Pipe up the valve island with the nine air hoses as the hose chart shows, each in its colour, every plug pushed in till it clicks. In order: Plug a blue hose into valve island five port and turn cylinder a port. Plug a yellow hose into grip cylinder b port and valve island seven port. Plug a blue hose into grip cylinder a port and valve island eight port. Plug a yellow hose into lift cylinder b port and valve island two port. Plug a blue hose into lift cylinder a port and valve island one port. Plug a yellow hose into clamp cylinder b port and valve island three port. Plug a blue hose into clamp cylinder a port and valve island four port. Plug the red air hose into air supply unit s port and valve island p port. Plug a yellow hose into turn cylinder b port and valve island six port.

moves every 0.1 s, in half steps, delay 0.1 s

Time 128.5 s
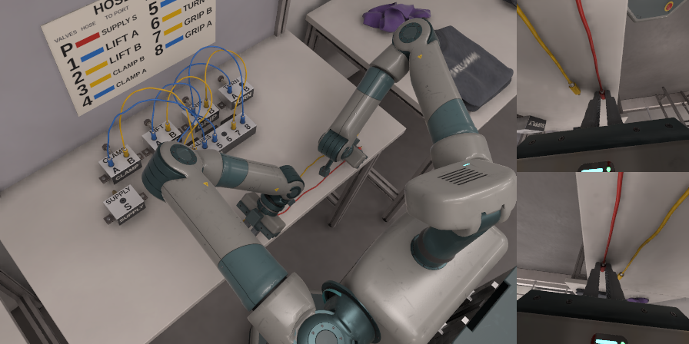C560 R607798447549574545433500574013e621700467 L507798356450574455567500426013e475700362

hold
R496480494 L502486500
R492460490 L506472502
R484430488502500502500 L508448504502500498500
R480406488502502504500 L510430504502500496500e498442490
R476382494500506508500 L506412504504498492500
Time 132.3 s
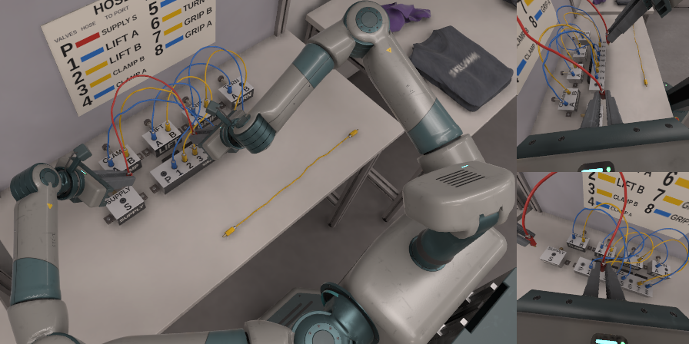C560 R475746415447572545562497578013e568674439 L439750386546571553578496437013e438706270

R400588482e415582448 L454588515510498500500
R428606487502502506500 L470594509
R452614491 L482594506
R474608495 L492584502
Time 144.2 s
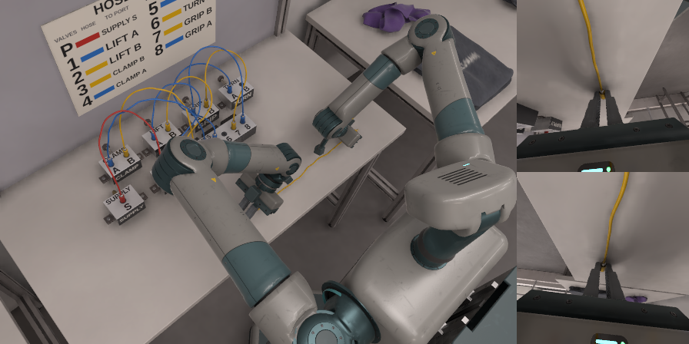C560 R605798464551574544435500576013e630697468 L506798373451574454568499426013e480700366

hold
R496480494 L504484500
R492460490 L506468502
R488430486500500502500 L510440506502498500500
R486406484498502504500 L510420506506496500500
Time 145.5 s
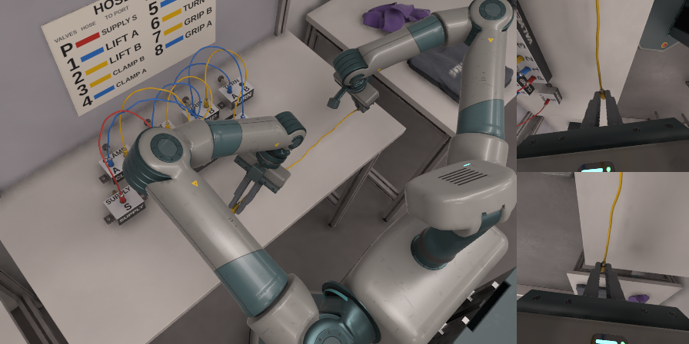C560 R601757461538589524439505579013e654676462 L509763375462587468581514443013e471674352

R464392509468514523500e532474483 L502402510538470491500
R452400519468514523500e510476488 L500404518538468493500
R437414533470516523500e488480496 L493410530538468493500
R427430545470516523500e470488503 L491416542540468493500
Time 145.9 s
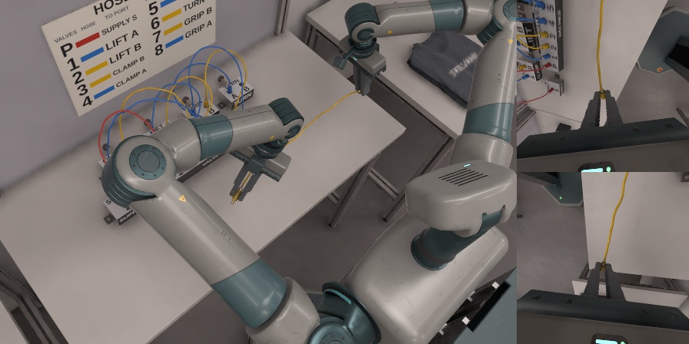C560 R596741463528596505444512582013e662672459 L509748377471594482590521461013e466662339

R419448552472516523500e458496509 L485426554540468493500
R413464560473516525500e450504513 L481436564540470495500
R411478562475518528500e446510515 L479450574540470495500
R407488564477518530500 L476460582540470495500
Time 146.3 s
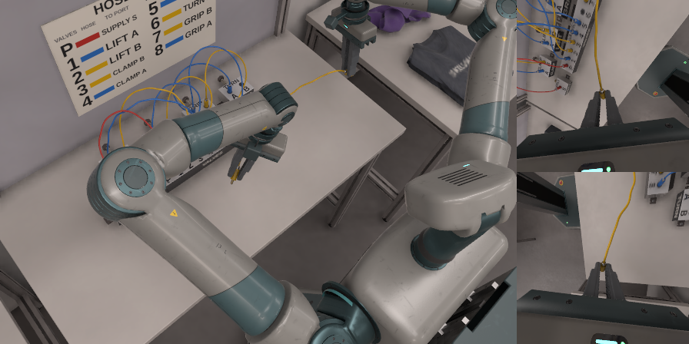C560 R583733471515598486450519584013e657670460 L507737386476597498595524482013e464655329

R405494560481518530500 L476472590542470497500
R399498556483518532500 L478480594542470497500
R395498550487518534500 L482488600542470499500
R389498544489518536500 L486494604542470499500
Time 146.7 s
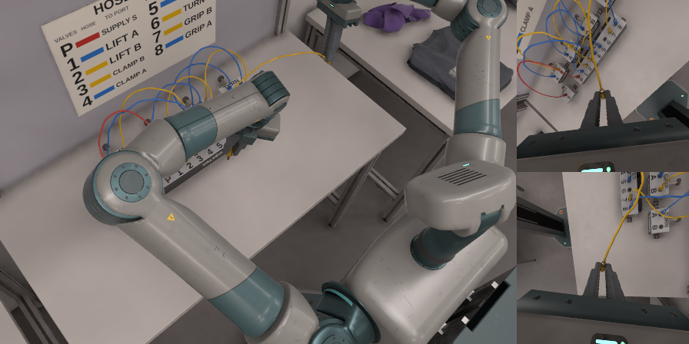C560 R568732481498597474455522586013e648673462 L503732400477596515597523503013e463655327

R385498538491518538500 L490498608544470499500
R381500536493518540500e448528513 L496500610544472499500
R381500532493516540500e456532509 L498502610544472499500
R379500530495516542500e460534509 L500508610544472501500
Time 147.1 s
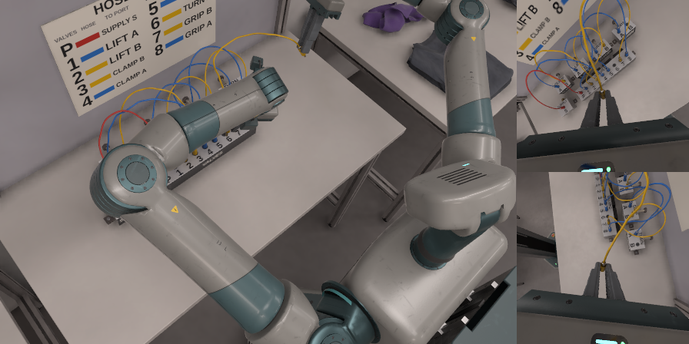C560 R548732489473592470459518590013e638678464 L501732420473590534595519526013e465657333

R381502530497514544500e466540509 L500516608544474501500
R383510532499514546500 L498526604546474501500
R385524536501512548500 L496544598546474501500
R385542538503512548500 L496560592544476501500e517566564
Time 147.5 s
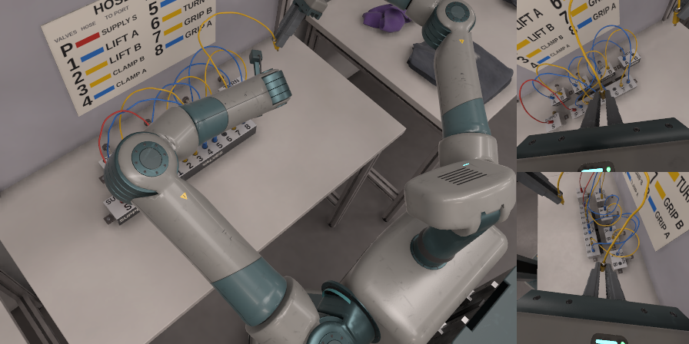C560 R532733493454583470462511592013e634682466 L501735435467582547590512542013e468661340

R397568540503510544500 L492582578540478501500e515580564
R411594538501508538500 L495598562534482503500e511590560
R437616531501506528500 L495612540526488503500e505598550
R458630519502504518500 L498618524518492502500e501600542
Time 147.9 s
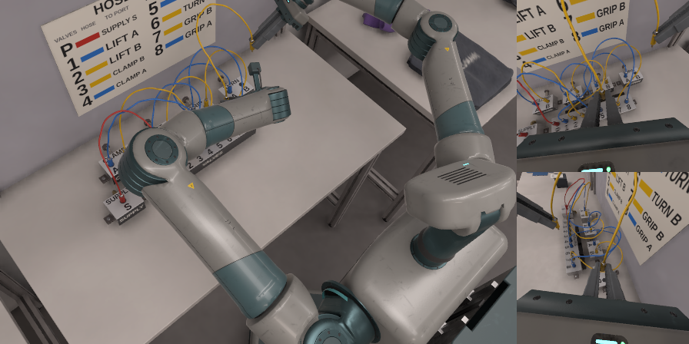C560 R516743500435571473465503594013e630694468 L500748448460571559584503554013e470671349

R478634508 L500616510e499594532
R490628500 L500610500e499586526
R498614496 L500598496e502572520
R500598496 L502582496
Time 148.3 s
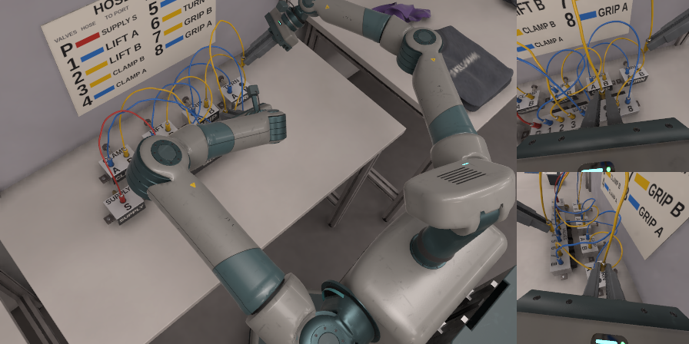C560 R512766502430567475466500594013e627710468 L499768450458567562583500556013e470688356

R500574496 L502564496
R500554496 L502546496
R500530494 L500528496
R500516494
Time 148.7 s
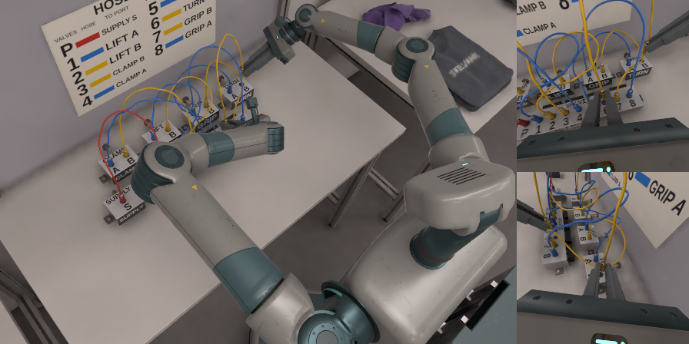C560 R512777502430567475466500594013e626716467 L500777450458567562583501556013e471695357

hold
hold
hold
hold
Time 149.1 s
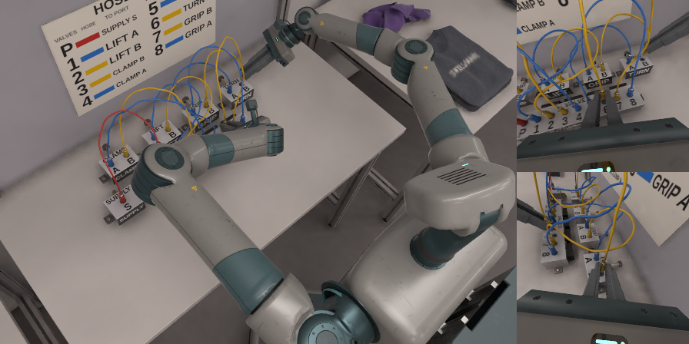C560 R512778502430567475466500594013e626717467 L500778450458567562583501556013e471695357

hold
hold
hold
hold
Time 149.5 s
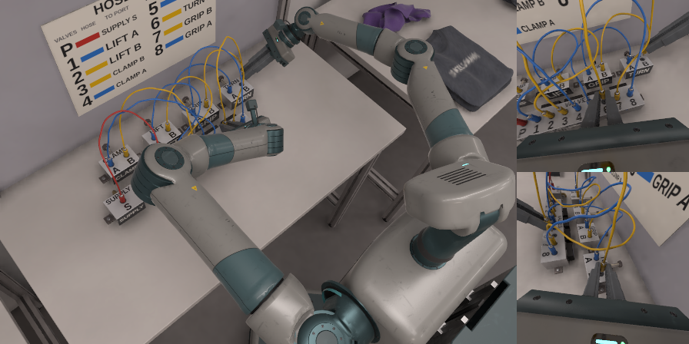C560 R512778502430567475466500594013e625717467 L500778450458567562583501556013e471695357

R500504496500500502500 L498508498
R502512496 L498518498
R502518496 L498524496
R502518496 L500522498
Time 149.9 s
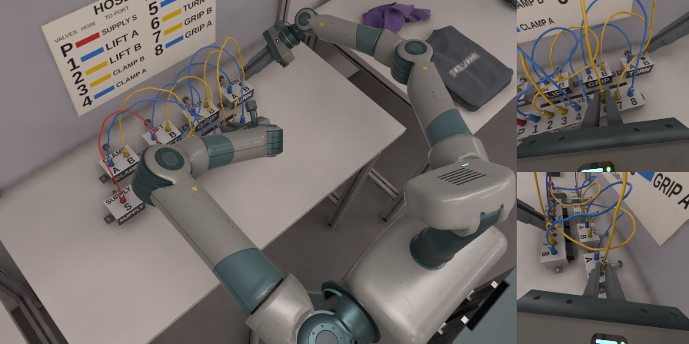C560 R512779502430567475466500594013e626717467 L499779450458567561583501556013e471696357

R500518496 L500518498
R500516496 L500516496
R500518496 L500518496
R500520496 L500520496
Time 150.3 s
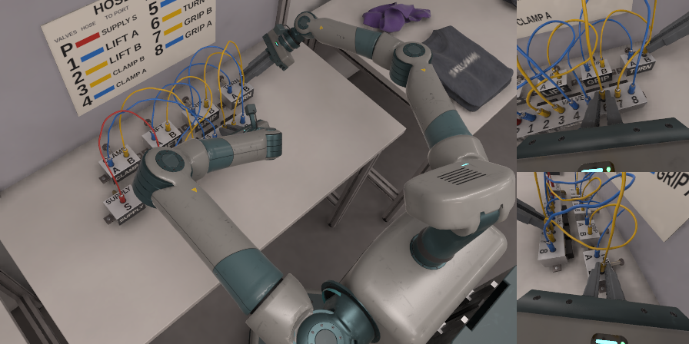C560 R512782502430567475466500594013e625719467 L499783450458567561583501556013e471699358

R500526496 L500526498e500518502
R500534496 L500532498500500498500e504522504
R498540496e482520494 L500538498e502524506
R500544496 L500544498
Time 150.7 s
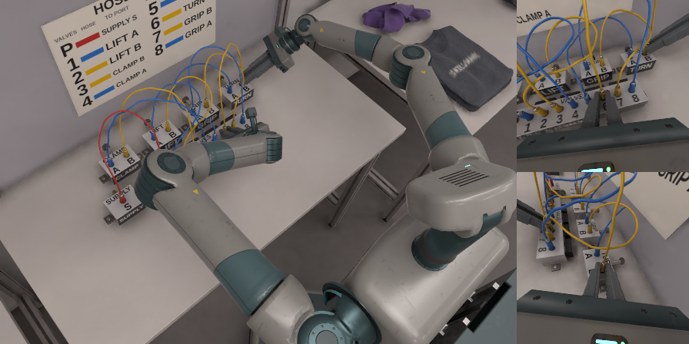C560 R512784502428565475466499594013e625722467 L499785450457565563583500556013e471702358

R498544496 L498542498
hold
R500534496500500494500
hold
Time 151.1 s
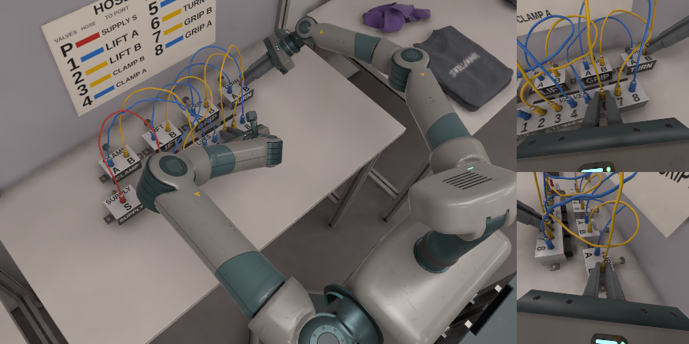C560 R512785502428564475466499594013e624723466 L499786450457563564583500556013e471704359

hold
hold
hold
R500532496 L500532498
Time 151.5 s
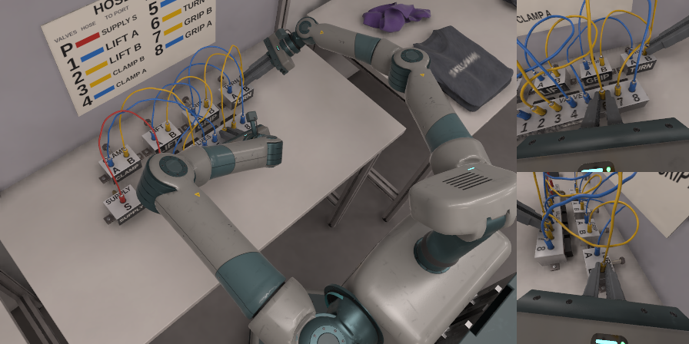C560 R512785502427564475467499594013e624723466 L499786450457563564583499556013e471704358

R500522496 L500522498
R500508496 L500510498
R500502496 L500502498
R500496496 L500498496
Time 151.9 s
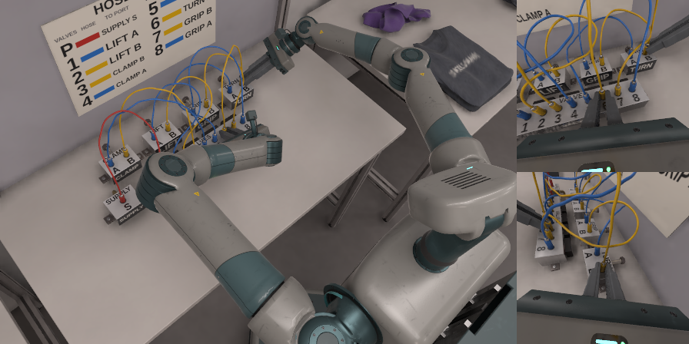C560 R512785502428565475467500594013e624723466 L499786450457564563583500556013e471703358

L500496496
R500494496
hold
hold
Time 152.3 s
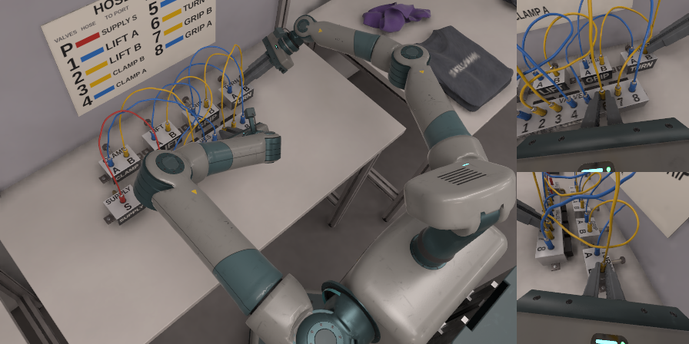C560 R512785502430566475466500594013e625721467 L499786450458567562583500556013e470702358

hold
hold
hold
R500496496500500500511 L500496496500500500511
hold
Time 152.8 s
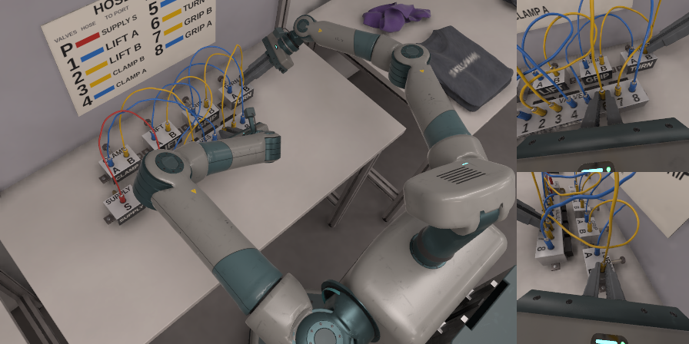C560 R512785502430567475466500594015e625721467 L499786450459567562583500556013e470702358

R502498496
hold
R502498498 L500500496
R510488500 L506492490
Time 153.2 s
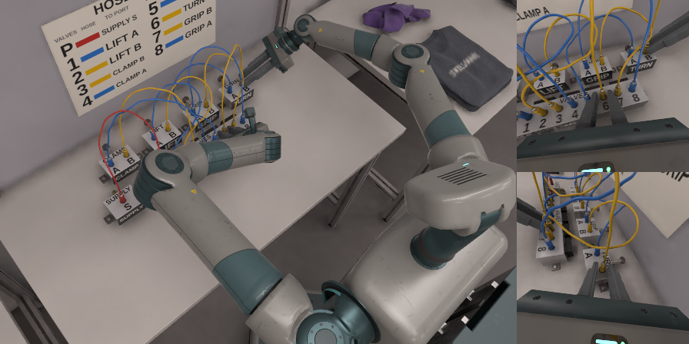C560 R512785502430567475466500594024e625721467 L499785450459567562583500556024e470702358

R524474504 L512480480e502482500
R542450511 L521460466
R556430515502500500500 L527442457498502500500
R564406519504498496500 L531424449496508502500
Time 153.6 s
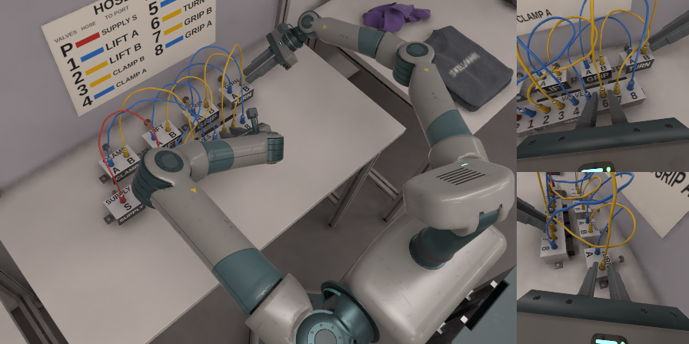C560 R516780503430567475466500594024e628719467 L501782447459567562583500556024e470699358

R566390519506496492500e534432505 L533410447492514502500e490422476
R564380517506494488500e524422502 L533402449486520502500e489406468
R562376513508492486503e518418500 L531396451482524502503e491396462
R568376505508492484500 L529394453480528502500e491396454
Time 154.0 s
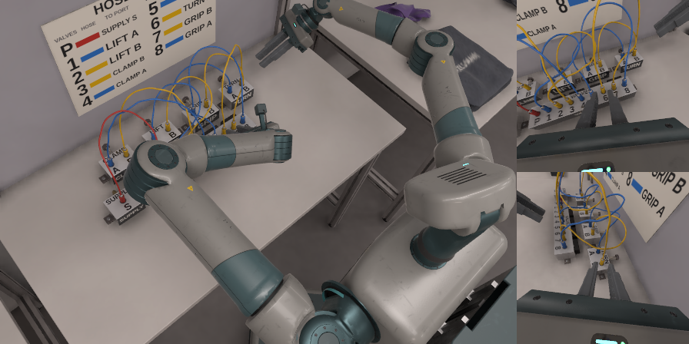C560 R527761507434571475464499593027e637706468 L507766439464570562588504548025e468684352

R576382494510492484521 L527394451480530502523e491396446
R590392478508492484500 L525394446480530502500
R601406462510492482516 L523396440478530504515
R605422450508492482500 L519402434480528502500
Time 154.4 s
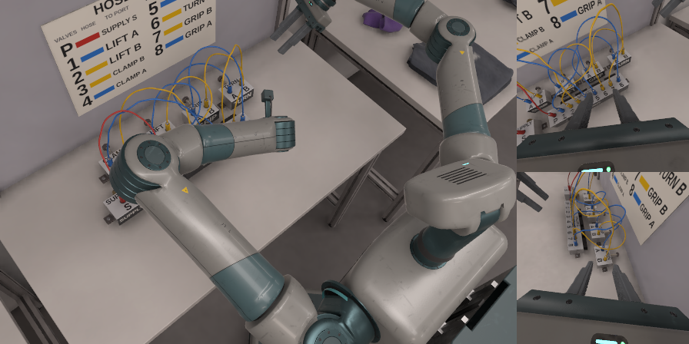C560 R540744506441577477460497592064e646694467 L511750431472576559594509532063e467668343

R603438444508492484500 L515412430480528502500
R595454444506494488500 L509426432486522502500e487440432
R581466450504494490500 L505440438490516502500e491452442
R563474457 L505458448e495464456
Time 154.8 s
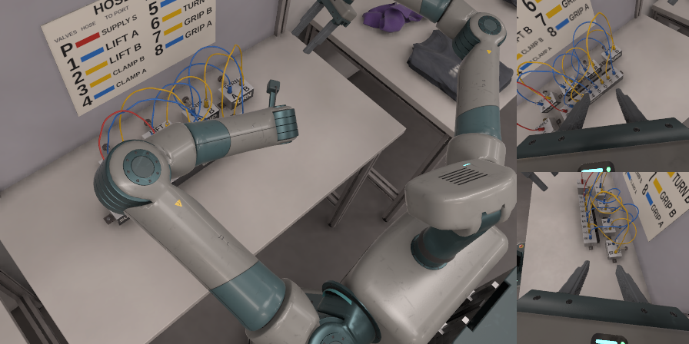C560 R554736498447582479457496590064e658690465 L513739422478580555597513520063e465659335

R547482469 L503470460496504500500
R526488481 L501482474
R514494488
hold
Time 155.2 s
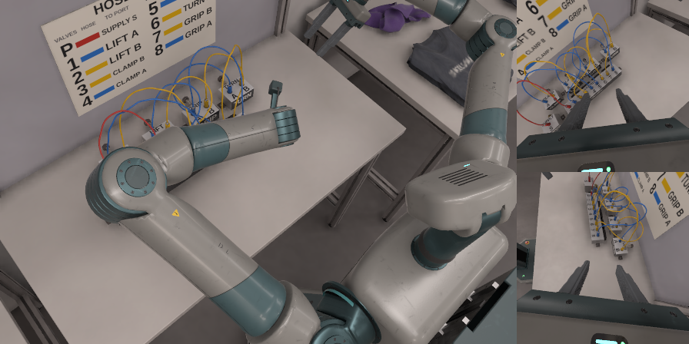C560 R561734494449583478456496590064e666689462 L513734416480582554598513517063e464654328

hold
hold
hold
hold
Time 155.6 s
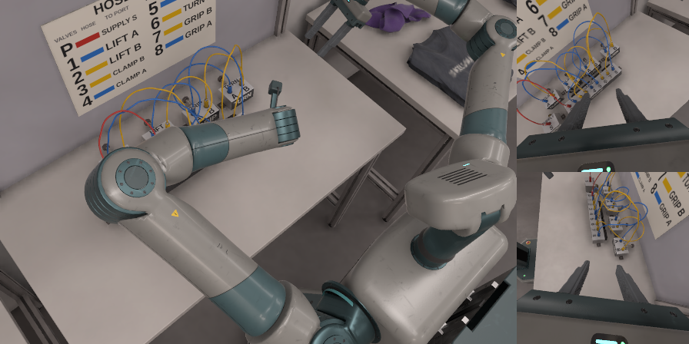C560 R561734494449583478456497590064e667689462 L513734416480582554598513517063e464653328

hold
hold
hold
hold
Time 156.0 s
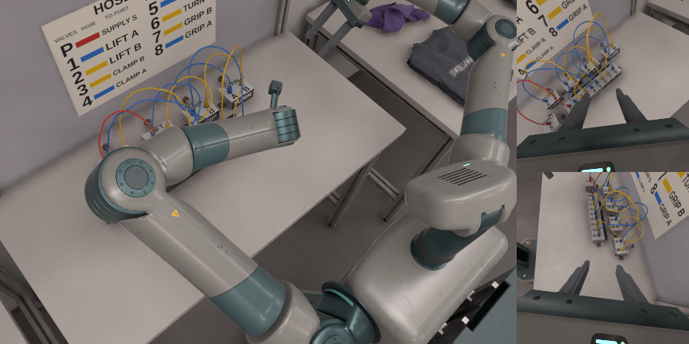C560 R561734494449583478456497590064e667689462 L513734416480582554598513517063e464653328

done
